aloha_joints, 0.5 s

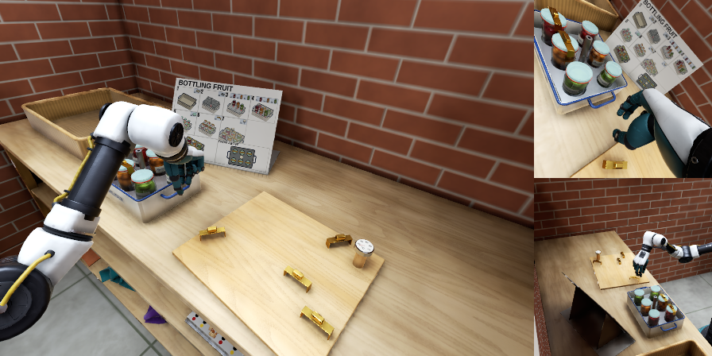R joints 50 45 85 53 -93 -15, 573 -483 135, 0 0 -100, 97 24 0, 26, tips 15 26 124, 23 67 125, 7 68 125, -10 40 66, -21 39 60. Torso joints 239. Base. Camera 113 -812 525, 80 20 -56, 26 -96 4
[0.868, 0.792, 1.479, 0.931, -1.621, -0.254, 0.27, 0.015, 0.026, 0.124, 0.023, 0.067, 0.125, 0.007, 0.068, 0.125, -0.010, 0.040, 0.066, -0.021, 0.039, 0.060, 0.239, 0.000, 0.000, 0.000]

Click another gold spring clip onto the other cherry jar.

[1.124, 0.862, 0.920, 1.033, -1.659, -0.885, 0.27, 0.015, 0.026, 0.124, 0.023, 0.067, 0.125, 0.007, 0.068, 0.125, -0.010, 0.040, 0.065, -0.021, 0.039, 0.059, 0.238, 0.000, 0.000, 0.000]
